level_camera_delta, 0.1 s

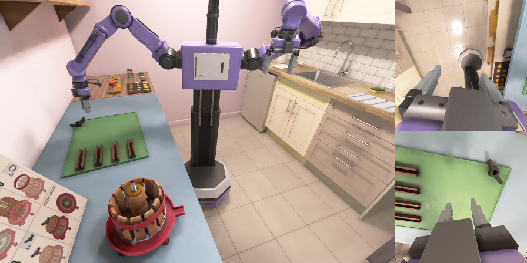R -606 455 887, -7 100 -6, -68 0 73, 44. L 347 201 776, 0 100 0, -100 0 -2, 94. Base. Camera 1468, 1 56 83, 100 -2 0

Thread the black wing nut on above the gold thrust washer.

R451523524503496497500 L499500500500500500500 B500500500
